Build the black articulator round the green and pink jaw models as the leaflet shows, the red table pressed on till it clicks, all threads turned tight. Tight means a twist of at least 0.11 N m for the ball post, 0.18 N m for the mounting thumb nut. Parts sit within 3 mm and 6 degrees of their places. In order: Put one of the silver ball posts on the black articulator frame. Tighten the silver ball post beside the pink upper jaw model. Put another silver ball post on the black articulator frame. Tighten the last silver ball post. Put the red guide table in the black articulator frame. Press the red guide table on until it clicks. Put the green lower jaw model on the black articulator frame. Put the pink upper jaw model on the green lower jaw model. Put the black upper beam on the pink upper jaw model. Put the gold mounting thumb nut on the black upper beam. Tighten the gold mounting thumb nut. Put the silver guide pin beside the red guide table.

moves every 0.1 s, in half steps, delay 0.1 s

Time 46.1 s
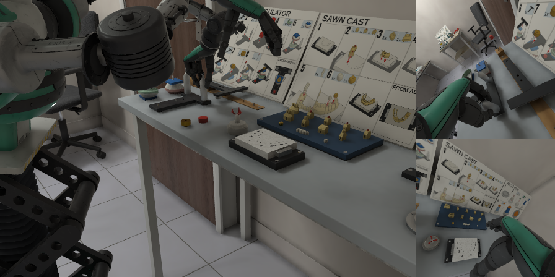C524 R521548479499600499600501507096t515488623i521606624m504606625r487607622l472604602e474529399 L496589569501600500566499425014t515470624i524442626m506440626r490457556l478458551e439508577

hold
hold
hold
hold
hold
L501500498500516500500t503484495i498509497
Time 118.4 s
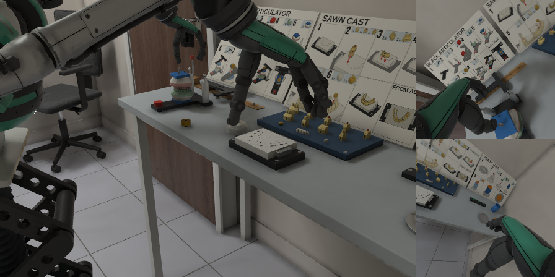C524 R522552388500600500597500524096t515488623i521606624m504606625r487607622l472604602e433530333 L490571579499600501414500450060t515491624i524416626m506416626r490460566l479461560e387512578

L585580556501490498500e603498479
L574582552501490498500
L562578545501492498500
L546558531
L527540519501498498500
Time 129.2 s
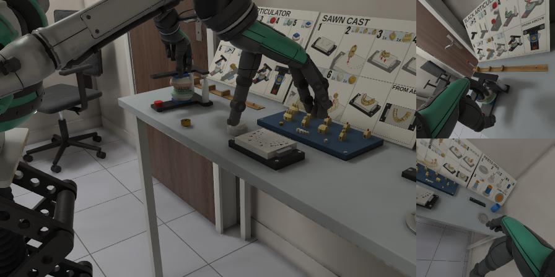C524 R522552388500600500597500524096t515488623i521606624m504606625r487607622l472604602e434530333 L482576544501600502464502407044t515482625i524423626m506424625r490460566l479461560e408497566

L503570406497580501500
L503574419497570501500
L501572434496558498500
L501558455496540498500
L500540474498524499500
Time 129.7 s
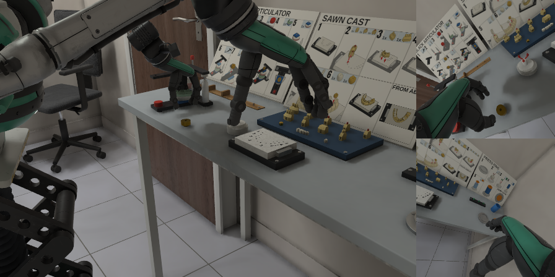C524 R522552388500600500597500524096t515488623i521606624m504606625r487607622l472604602e434530333 L483593526500600501420500440044t515482625i524423626m506424625r490460566l479461560e413501566

L501520487
L500508496498504499500
hold
hold
L499506502
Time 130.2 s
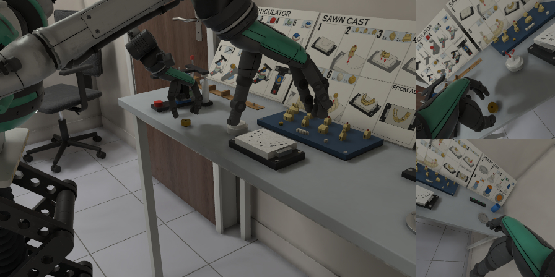C524 R522552388500600500597500524096t515488623i521606624m504606625r487607622l472604602e434530333 L483596524500600500417500445044t515482625i524423626m506424625r490460566l479461560e414503566

L502514501
L502524501
L501528503
L501526503500498500500
L501518503
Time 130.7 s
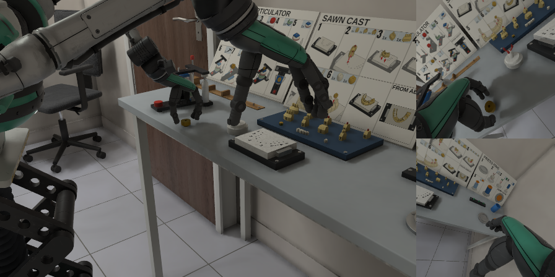C524 R522552388500600500597500524096t515488623i521606624m504606625r487607622l472604602e434530333 L483602524500600500417500444044t515482625i524423626m506424625r490460566l479461560e417505565

hold
L498502499
hold
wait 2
Lt500494500i500507500m500505500
hold
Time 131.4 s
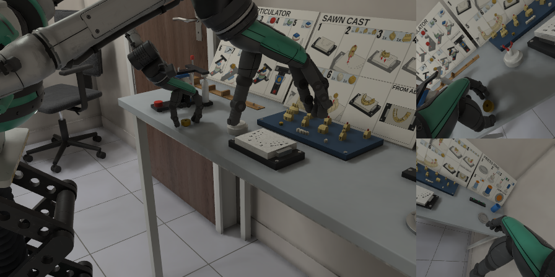C524 R522552388500600500597500524096t515488623i521606624m504606625r487607622l472604602e434530333 L483603524500600500417500444044t515482625i524423626m506424625r490460566l479461560e418506565

Li500507500m500505500
Lt500495500i500508500m500505500
Lt500495500i500508500m500505500
Lt500495500i500508500m500505500
Lt500494499i500508499m500505500
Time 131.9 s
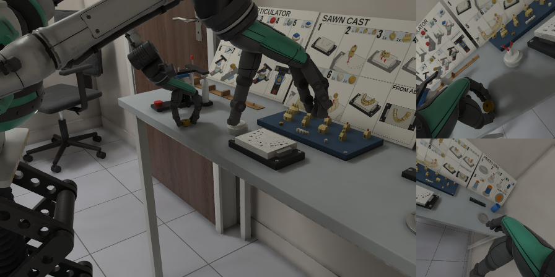C524 R522552388500600500597500524096t515488623i521606624m504606625r487607622l472604602e434530333 L483603524500600500417500444025t515474625i524436626m506432625r490460566l479461560e418506565

Lt500499499i500503499m500505500
Lm500505500
Lt501497499i499504499m500501499
Lt501491499i499506499m500501499r500500499l500500499
Lt501485497i499508498m500503498r500500497l500500497
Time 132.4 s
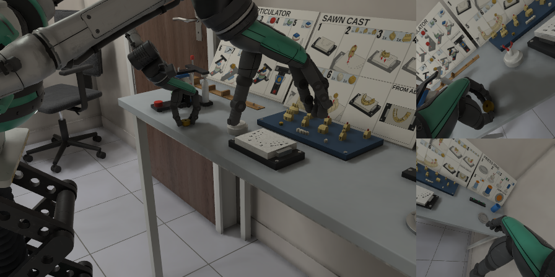C524 R522552388500600500597500524096t515488623i521606624m504606625r487607622l472604602e434530333 L483603524500600500417500444022t515475624i524439626m506437625r490460566l479461560e418506565

Lt501484496i498508497m500505498l501500497
Lr500500497
L499494502i498509497m500506497r500500497l501499497
L499484502500498500500m500506498r500500497
L498468510500488500500r500500497
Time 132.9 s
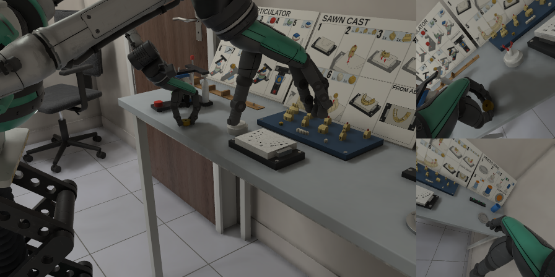C524 R522552388500600500597500524096t515488623i521606624m504606625r487607622l472604602e434530333 L483602524500600500417500444019t514472624i524439626m506437625r490460562l479461556e417505565

L497450523500472500500r500500497l500500498
L495434539502452501500
L495424556502432501500r500499497l500500498
L492426568501418503500
L491432574499412502500
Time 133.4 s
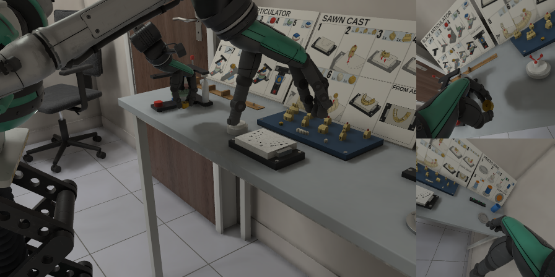C524 R522552388500600500597500524096t515488623i521606624m504606625r487607622l472604602e434530333 L482587534501600500444500417019t514472624i525439626m506436625r491460558l479460553e412499565

L491442574501410503500t503486497r499499499l500499499
L491450576501408503500
L491456574501408503500
L491458576501408503500t502485496r500499499l500499499e513504494
L489464575501408503500e516512498
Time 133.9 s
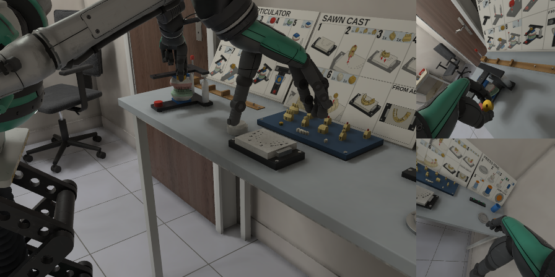C524 R522552388500600500597500524096t515488623i521606624m504606625r487607622l472604602e434530333 L480574552500600499520499402019t515472625i525439626m506437625r490459557l479459551e413497563

L489468575502408501500
L492480568502418501500
L492492557501432503500
L494502541501452503500
L497506524502470501500
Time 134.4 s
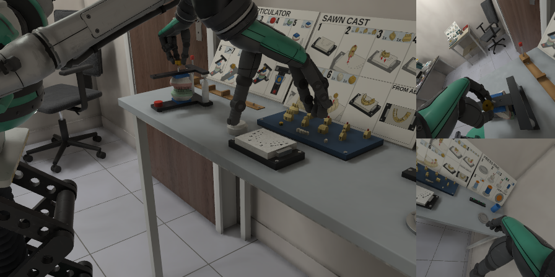C524 R522552388500600500597500524096t515488623i521606624m504606625r487607622l472604602e434530333 L478569569500600499578500438019t515472625i525439626m506437625r490458556l478458551e417501563

L498506510502486501500
hold
hold
L500500500
hold
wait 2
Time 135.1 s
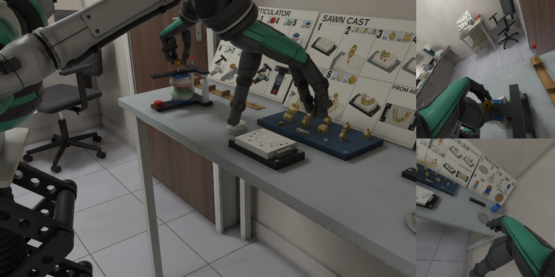C524 R522552388500600500597500524096t515488623i521606624m504606625r487607622l472604602e434530333 L477570571500600500584500445019t515472625i525439626m506437625r490458556l478458551e418501563

L498500499
L495504496
L495508496
L497510497
L498510499
L498510499
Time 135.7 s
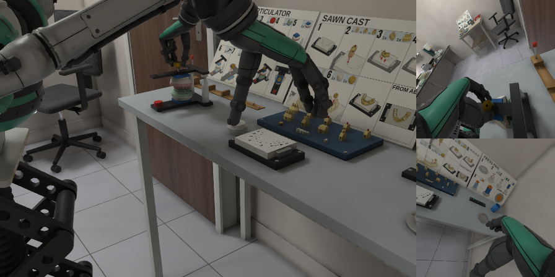C524 R522552388500600500597500524096t515488623i521606624m504606625r487607622l472604602e434530333 L477572570500600500584500445019t515472625i525439626m506437625r490458556l478458551e418502563

L498510499
L498508499
L500506500
L500506500
L500498500
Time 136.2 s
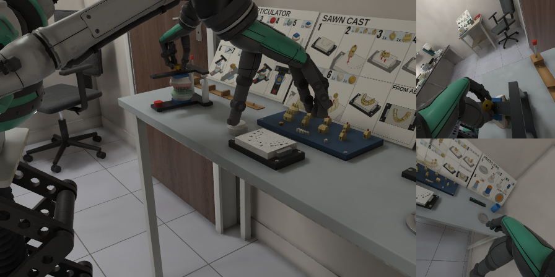C524 R522552388500600500597500524096t515488623i521606624m504606625r487607622l472604602e434530333 L477574570500600500584500445019t515472625i525439626m506437625r490458556l478458551e418502563

hold
L500500500
hold
hold
hold
L500500500500516500500
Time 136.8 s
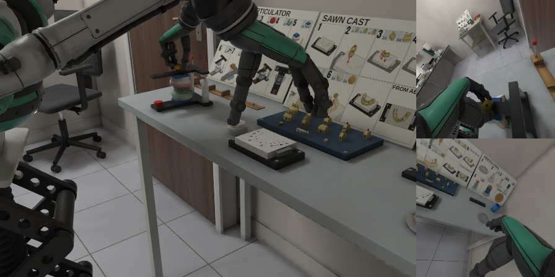C524 R522552388500600500597500524096t515488623i521606624m504606625r487607622l472604602e434530333 L477573570500600500584500445019t515472625i525439626m506437625r490458556l478458551e418502563

L502502501498536499500t501484495m499507497r500499500
L502502501499570497500
L502502501499600497500
L500502500501618498500
L501502498500622500500
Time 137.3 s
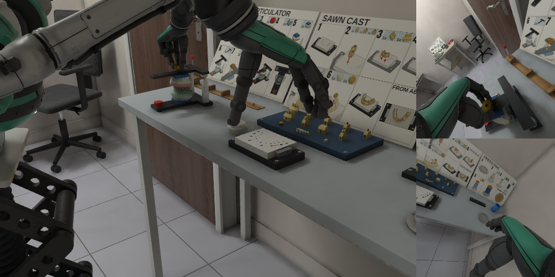C524 R522552388500600500597500524096t515488623i521606624m504606625r487607622l472604602e434530333 L477574571500600500533500406019t515472624i524439626m505437625r490457556l478458551e407500568

L501502498498622499500
L501500498499622497500
L502500496499622497500
L502500496499620497500
L502500496499616497500
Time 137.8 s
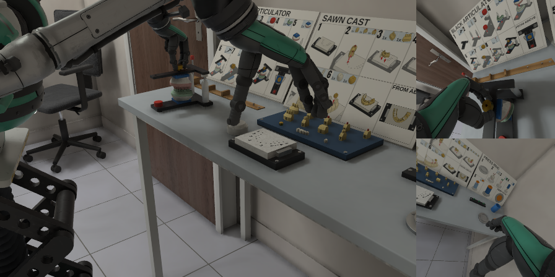C524 R522552388500600500597500524096t515488623i521606624m504606625r487607622l472604602e434530333 L477574571499600500434499425019t515472624i524439626m505437625r490457556l478458551e380512579

L502500496500614496500
L503498499500608496500
L503498499499604497500
L503500499501602498500
L500500500501602498500e520470504
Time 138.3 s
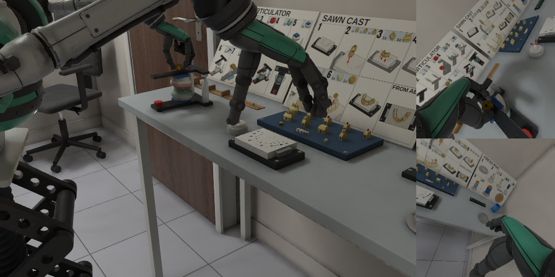C524 R521552388500600500597500524096t515488623i521606624m504606625r487607622l472604602e433530333 L477574570499600500400499510019t514472624i524440626m505437625r490457556l478458551e370528581

L499500502501602498500
L499500502498602499500
L499498502498604499500
L499500502498610499500
L499500502501618498500
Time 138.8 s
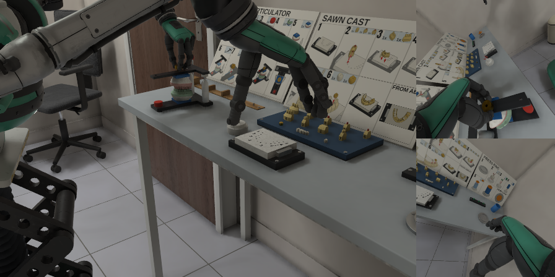C524 R522552388500600500597500524096t515488623i521606624m504606625r487607622l472604602e434530333 L477574571500600500446500584019t515472624i525440626m505437625r490457556l478458551e386515579

L500500500501622498500
L500500500500624500500
L501500498499610502500
L501500498501588503500
L499500497501556503500t499484496
